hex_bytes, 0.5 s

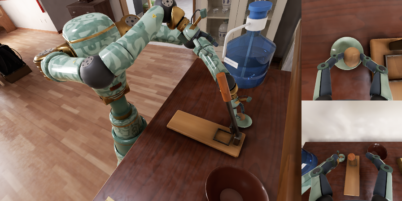R 134 245 435, 69 61 -39, -48 -1 -87, 49, tips 0 -30 97, 0 30 97. L 291 600 470, 39 87 -32, -65 1 -76, 23, tips 0 18 96, 0 -17 96. Camera 659, -12 68 72, 99 17 0

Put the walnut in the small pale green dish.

7FF7FE7FB8008008006838008008008008008007E07968B381E7B07CFE5B800800800800800800
